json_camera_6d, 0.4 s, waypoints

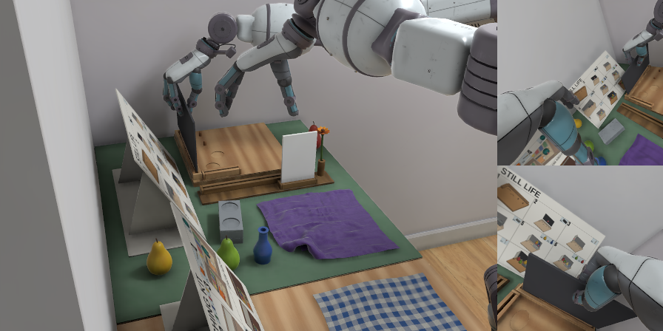R -186 -164 1502, -5 86 51, -96 11 -28, 1, tips 23 44 153, 30 65 155, 6 66 154. L 22 -123 1104, -1 86 51, 100 6 -8, 119, tips 21 14 152, 30 -130 154, 6 -130 154. Base. Camera 807, 1 -86 -51
{"right": {"position": [-0.186, -0.164, 1.502], "rotation": [0.292, 0.496, -0.818, -0.955, 0.109, -0.275], "gripper": 0.001, "thumb": [0.023, 0.044, 0.153], "index": [0.030, 0.065, 0.155], "middle": [0.006, 0.066, 0.154]}, "left": {"position": [0.022, -0.123, 1.104], "rotation": [0.096, -0.510, 0.855, 0.995, 0.056, -0.078], "gripper": 0.119, "thumb": [0.021, 0.014, 0.152], "index": [0.030, -0.130, 0.154], "middle": [0.006, -0.130, 0.154]}, "base": [0.000, 0.000, 0.000]}

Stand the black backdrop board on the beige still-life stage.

{"right": {"position": [-0.184, -0.160, 1.504], "rotation": [0.292, 0.488, -0.823, -0.955, 0.095, -0.282], "gripper": 0.000, "thumb": [0.024, 0.053, 0.151], "index": [0.030, 0.059, 0.153], "middle": [0.007, 0.063, 0.153]}, "left": {"position": [0.022, -0.124, 1.104], "rotation": [0.096, -0.510, 0.855, 0.995, 0.057, -0.078], "gripper": 0.119, "thumb": [0.021, 0.014, 0.152], "index": [0.030, -0.130, 0.154], "middle": [0.006, -0.130, 0.154]}, "base": [0.000, 0.000, 0.000]}
